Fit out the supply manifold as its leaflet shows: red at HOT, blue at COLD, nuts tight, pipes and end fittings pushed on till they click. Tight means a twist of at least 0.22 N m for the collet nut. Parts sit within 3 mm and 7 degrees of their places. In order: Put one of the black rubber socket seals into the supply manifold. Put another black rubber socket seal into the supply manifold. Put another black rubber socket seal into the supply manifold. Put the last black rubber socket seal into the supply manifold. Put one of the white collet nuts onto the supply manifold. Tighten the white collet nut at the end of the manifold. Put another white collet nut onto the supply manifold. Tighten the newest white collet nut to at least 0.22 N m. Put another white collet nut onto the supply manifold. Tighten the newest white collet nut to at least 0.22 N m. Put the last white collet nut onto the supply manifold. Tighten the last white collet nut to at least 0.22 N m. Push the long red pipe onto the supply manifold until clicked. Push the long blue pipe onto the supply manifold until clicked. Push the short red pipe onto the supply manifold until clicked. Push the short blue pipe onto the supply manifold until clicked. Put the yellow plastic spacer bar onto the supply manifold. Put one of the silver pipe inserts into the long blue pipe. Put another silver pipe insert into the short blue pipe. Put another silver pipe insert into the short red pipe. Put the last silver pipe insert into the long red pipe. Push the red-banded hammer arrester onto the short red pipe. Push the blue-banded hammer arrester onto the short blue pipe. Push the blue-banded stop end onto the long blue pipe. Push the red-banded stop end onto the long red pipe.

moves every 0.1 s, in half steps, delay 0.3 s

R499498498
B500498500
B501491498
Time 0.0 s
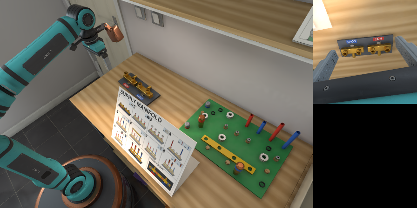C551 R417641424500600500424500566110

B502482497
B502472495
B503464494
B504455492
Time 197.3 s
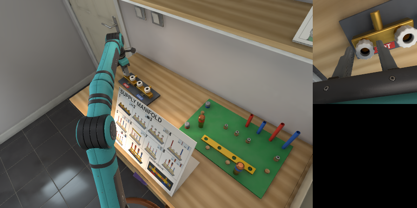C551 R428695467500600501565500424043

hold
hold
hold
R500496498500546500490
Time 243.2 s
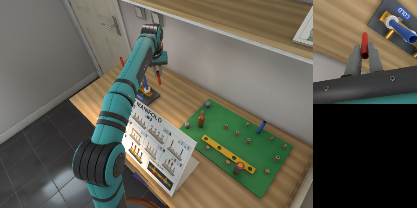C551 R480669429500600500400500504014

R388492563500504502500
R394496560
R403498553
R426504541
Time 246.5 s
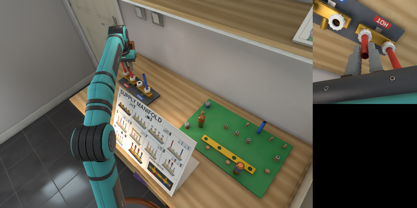C551 R439680453501600501401501512014

R500514498
R500514500
hold
R500512498
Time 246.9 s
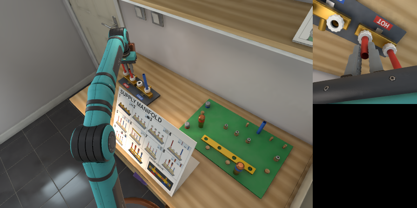C551 R439682453501600502401501512014

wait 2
R500502498
R500496498
R500494496
hold
R500494496500500500500
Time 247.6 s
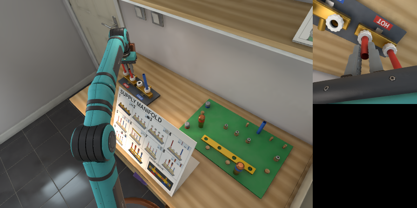C551 R439682453501600501401501512014

hold
hold
R500494496500500500513
hold
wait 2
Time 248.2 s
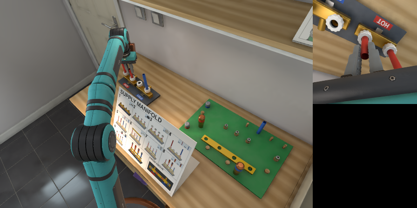C551 R439682453501600502401500512014

hold
hold
R500472498
R502446498
R504424496
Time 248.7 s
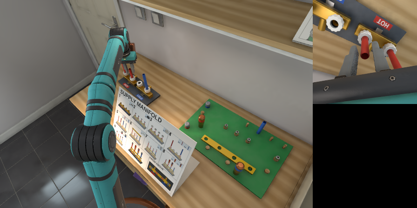C551 R439682453501600501401500512027

R511424491
R535438476500498500500
R566458458500496500500
R596476439500492500500
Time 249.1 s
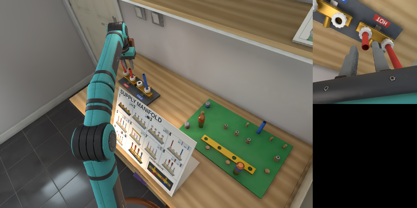C551 R440671452501600501401500511027

R609488430500490500500
R616498427500488500500
R619504427500486500500
R618506425500484500500
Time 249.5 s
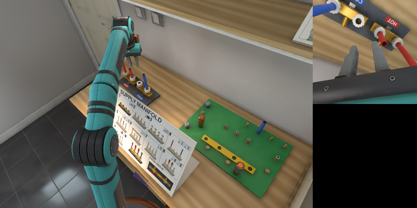C551 R452666446500600502400500508027

R620506426500482500500
R617506425498482498500
R617506426498484498500
R618506426500484498500
